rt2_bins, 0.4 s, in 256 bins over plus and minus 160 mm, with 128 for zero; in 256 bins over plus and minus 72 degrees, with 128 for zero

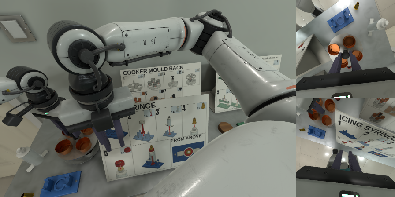R 318 -60 1038, -5 1 -100, -23 -97 0, 25. L 522 58 925, 0 0 -100, 71 70 0, 30. Base. Camera 137 -47 1360, 59 -41 -69, -57 -82 0

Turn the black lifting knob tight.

0 128 128 128 128 128 128 205 128 128 128 128 128 127 175 128 128 128
